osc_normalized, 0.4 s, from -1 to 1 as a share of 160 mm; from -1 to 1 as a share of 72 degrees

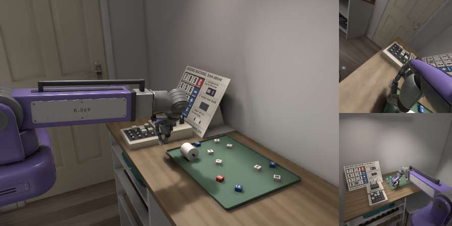R 552 85 75, -2 0 -100, 2 100 -1, 0, tips 18 33 104, 19 62 105, 7 32 70, -8 28 65, -17 31 57. Base. Camera 163 -818 558, 40 85 -34, 90 -44 -4

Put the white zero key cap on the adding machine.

[-0.145, 0.685, 0.003, 0.002, 0.026, -0.016, 1.00, 0.000, 0.000, 0.000, 0.000, 0.000, 0.000, 0.000, 0.000, 0.000, 0.000, 0.000, 0.000, 0.000, 0.000, 0.000, 0.000, 0.000, 0.000]
